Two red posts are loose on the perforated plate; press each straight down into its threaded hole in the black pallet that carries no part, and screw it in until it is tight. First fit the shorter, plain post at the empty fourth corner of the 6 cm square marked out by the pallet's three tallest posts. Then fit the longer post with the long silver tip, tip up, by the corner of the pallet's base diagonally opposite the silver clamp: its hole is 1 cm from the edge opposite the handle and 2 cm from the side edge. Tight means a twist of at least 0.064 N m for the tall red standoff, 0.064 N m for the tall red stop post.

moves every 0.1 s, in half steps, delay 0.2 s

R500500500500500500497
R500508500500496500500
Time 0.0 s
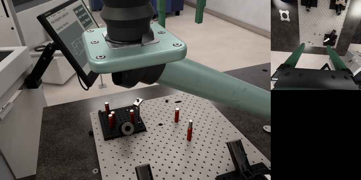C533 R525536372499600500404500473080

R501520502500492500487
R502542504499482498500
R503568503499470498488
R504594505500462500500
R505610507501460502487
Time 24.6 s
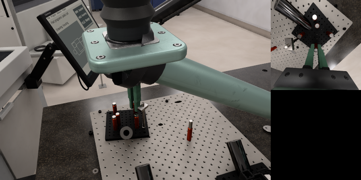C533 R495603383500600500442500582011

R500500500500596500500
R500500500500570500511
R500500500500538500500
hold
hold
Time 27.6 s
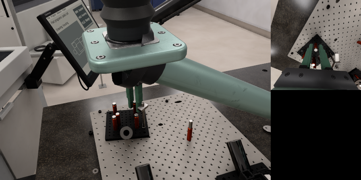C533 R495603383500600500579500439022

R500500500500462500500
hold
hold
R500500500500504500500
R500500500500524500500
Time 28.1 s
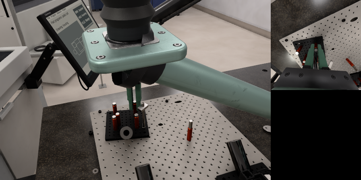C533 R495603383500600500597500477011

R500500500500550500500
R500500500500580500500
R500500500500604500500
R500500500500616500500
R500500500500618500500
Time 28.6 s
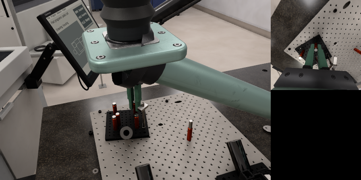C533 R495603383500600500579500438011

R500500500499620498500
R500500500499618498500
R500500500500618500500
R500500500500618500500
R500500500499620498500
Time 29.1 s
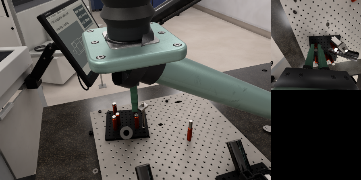C533 R495603383500600500484500401011

R500502500499618498500
R500502500500618500500
R500502500500620500500
R500502500500618500500
R500502500500618500500
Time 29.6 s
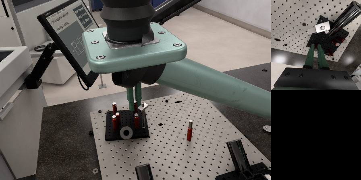C533 R495603383500600500406500467011

R500502500500618500500
R500502500500618500500
R500502500500608500500
R500502500500592500500
R500502500500566500500
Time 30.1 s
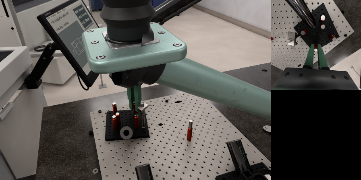C533 R495603383500600500425500566011

R500502500499542498500
R500502500499520498500
R500502500500508500500
hold
hold
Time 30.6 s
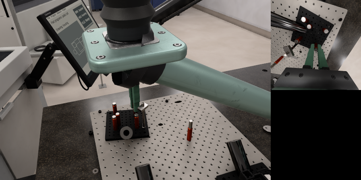C533 R495603383500600500460500591011

R500502500500500500513
hold
hold
hold
R500496500500496500500
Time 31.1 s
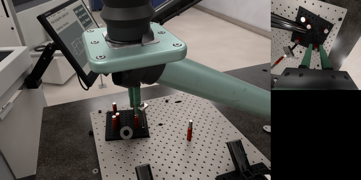C533 R495603383500600500460500592024

R500486500500484500500
R500472500500466500503
R502446499500436500500
R505422496500408500503
R516402486500392500500
R533402475499390498503
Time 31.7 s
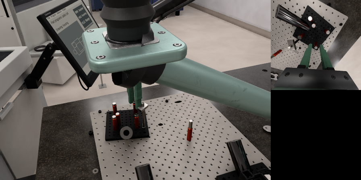C533 R495597383500600500439500579027

R558426457499390498500
R581458440499390498503
R593492433500390500500
R595516432499390498500
R589530434499390498500
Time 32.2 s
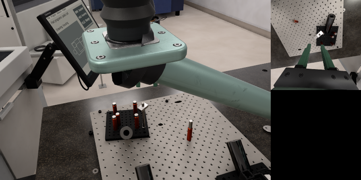C533 R507577374499600500400499492035

R579536441499394498500
R564536452499418498500
R547532464499448498500
R530526478499476498500
R514520492499492498500
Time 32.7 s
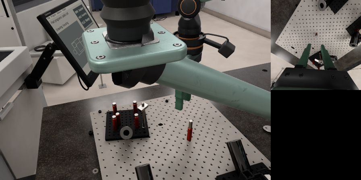C533 R528584359499600500445500416035

R505512498
hold
hold
hold
hold
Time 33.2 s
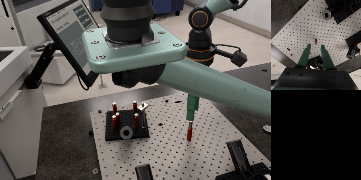C533 R532588356500600500455500411035

R498524501500500500492
R497548499500500500491
R499552498
R500536500
R500518500
hold
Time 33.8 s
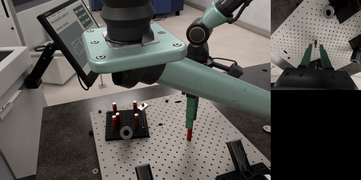C533 R532596356500600500455500411026

hold
hold
hold
R500500500500500500474
hold
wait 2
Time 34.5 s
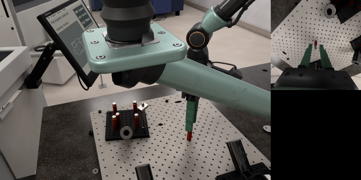C533 R532598356500600500455500411012

R500494500500494500500
R500482500500480500500
R498462501500456500500
R497436503500426500500
R488416507500406500500
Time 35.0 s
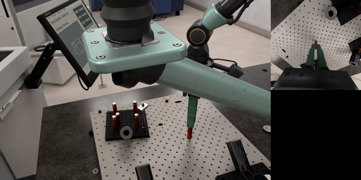C533 R532595356500600500464500407008

R477404512500400500500
R458408523500398500500
R436424537500398500500
R418448547499398498500
R408470554500398500500
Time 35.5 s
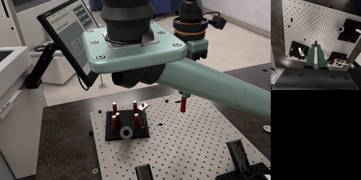C533 R525573359500600500547500412008

R402488556501398502500
R401500557501398502500
R403508554501402502500
R411516550501408502500
R420522546501416502500
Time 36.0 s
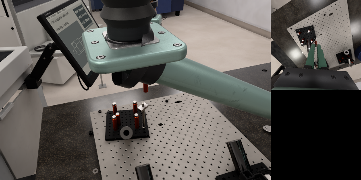C533 R501567374501600499599499484008

R432526539501422502500
R442530532501426502500
R451534528501434502500
R463544521501446502500
R477546512501464502500
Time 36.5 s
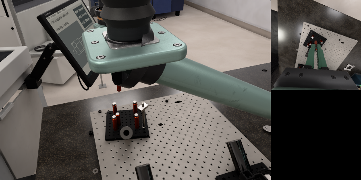C533 R483573384501600500585500553008

R488534507501482502500
R495520502
R498508501
hold
R500500500
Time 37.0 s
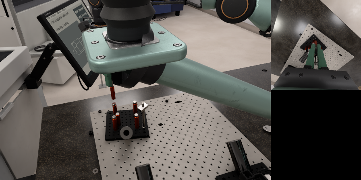C533 R479582386500600500571500571008

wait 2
R500506500
R501514502
R501524502
R500532500
R500538500
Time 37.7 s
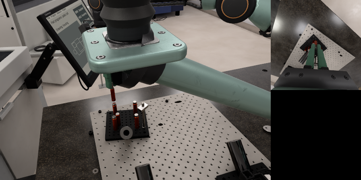C533 R479584387500600500571500571008

R500538500
R500528500
R500518500
R500512500
R500510500
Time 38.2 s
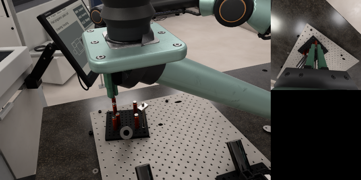C533 R479592387500600500571500571008

R500510500
R500508500
hold
hold
R498504501500522500500
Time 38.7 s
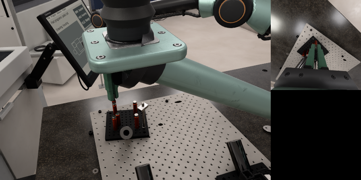C533 R479594387500600500571500571008

R498504501500548500500
R500504500500576500500
R500504500500598500500
R500504500500610500500
R500504500500614500500
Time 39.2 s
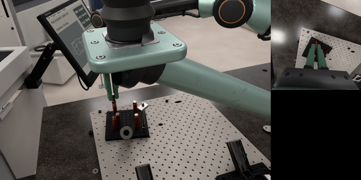C533 R479594387500600500593500538008

R498504501500614500500
R498504501500614500500
R500504500500616500500
R500504500500616500500
R500504500500614500500
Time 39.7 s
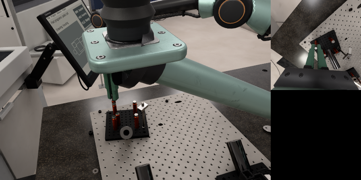C533 R479594387500600500581500441008

R500504500500614500500
R500502500500614500500
R500502500500614500500
R498502501500616500500
R498502501500614500500
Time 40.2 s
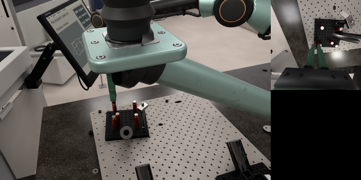C533 R479594387500600500492500400008

R501502502500614500500
R501502502500612500500
R501502502500614500500
R501502502500616500500
R501502502500614500500
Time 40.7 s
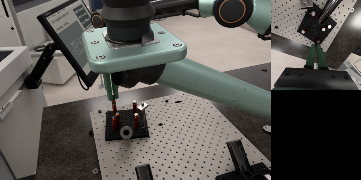C533 R479594387500600500411500454008

R501502502500614500500
R501502502500614500500
R501502502500616500500
R501500502500614500500
R501500502500614500500
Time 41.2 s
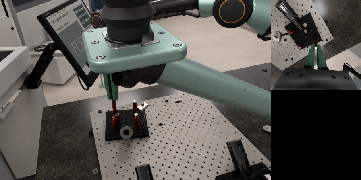C533 R478594387500600500415500552008

R501500502500614500500
R501500502500610500500
R501500502500592500500
R500500500500568500500
R500500500500536500500
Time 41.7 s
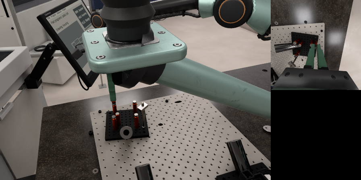C533 R478594387500600500497500600008

hold
hold
R500500500500500500511
hold
hold
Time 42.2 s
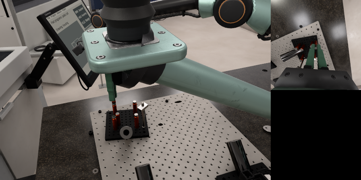C533 R478594387500600500520500598008

hold
R500500500500496500500
R500500500500476500500
R500500500500450500500
R500500500500418500500
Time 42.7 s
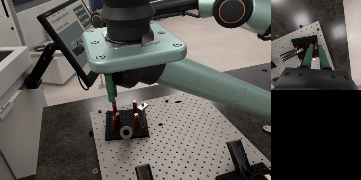C533 R479594387500600500518500598019

R500500500500394500500
R500500500500384500500
R500500500500380500500
R500500500500382500500
R502500499499380498500
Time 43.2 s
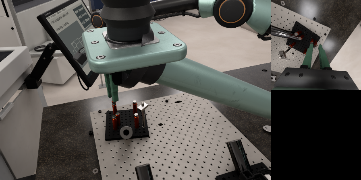C533 R478594387500600500438500578019

R502500499499380498500
R500500500500380500500
R500500500500380500500
R500500500500380500500
R500500500500378500500
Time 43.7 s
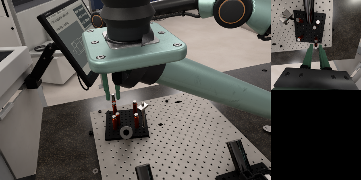C533 R479594387500600500401500483019

R500500500500380500500
R500500500500382500500
R500500500500382500500
R500500500500380500500
R500500500500380500500
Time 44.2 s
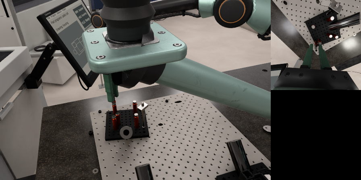C533 R479594387500600500469500405019

R500500500500378500500
R500500500500380500500
R500500500500382500500
R500500500500380500500
R500500500500380500500
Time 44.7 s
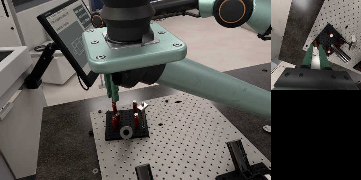C533 R479594387500600500570500428019

R500500500500384500500
R500500500500404500500
R500500500500430500481
R500500500500462500500
R500500500500486500500
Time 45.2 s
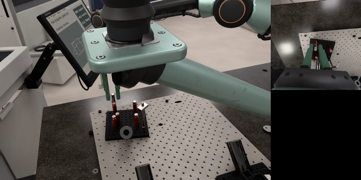C533 R479594387500600500599500516019

hold
R500500500500504500500
R500500500500524500500
R500500500500550500500
R500500500500582500500
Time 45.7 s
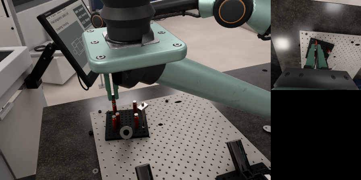C533 R479594387500600500597500525008

R500500500500606500500
R500500500500616500500
R500500500500620500500
R500500500500620500500
R500500500500620500500
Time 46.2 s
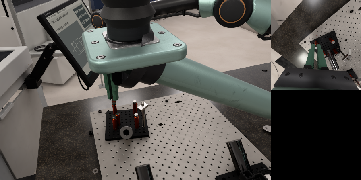C533 R479594387500600500583500444008

R500500500500618500500
R500500500499620498500
R500500500499620498500
R500500500500620500500
R500500500500622500500
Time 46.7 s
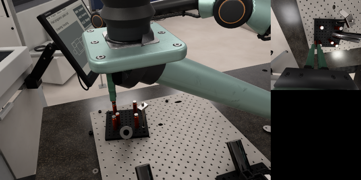C533 R479594387500600500490500400008

R500500500500620500500
R500500500500620500500
R500500500500618500500
R500500500500618500500
R500500500500620500500
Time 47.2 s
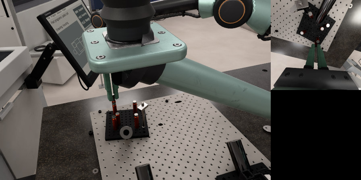C533 R479594387500600500407500462008

R500500500500622500500
R500500500500620500500
R500500500500620500500
R500500500500620500500
R500500500500620500500
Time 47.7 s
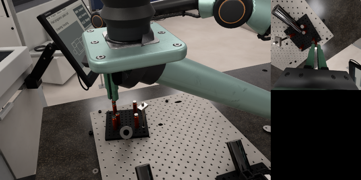C533 R479594387500600500423500564008

R500500500500616500500
R500500500500596500500
R500500500500570500500
R500500500500538500500
hold
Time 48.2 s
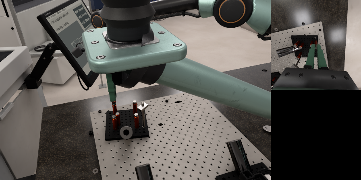C533 R479595387500600500509500600008

hold
hold
R500500500500500500511
hold
hold
hold
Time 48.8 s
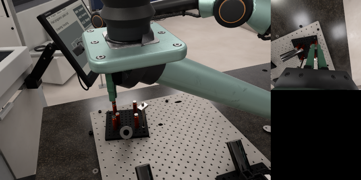C533 R479595387500600500520500598013

R500500500500488500500
R500500500500464500500
R500500500500434500500
R500500500500404500500
R500500500500388500500
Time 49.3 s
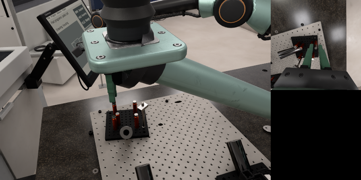C533 R479595387500600500503500600019

R500500500500382500500
R500500500500380500500
R500500500499380498500
R500500500499380498500
R500502500500382500500
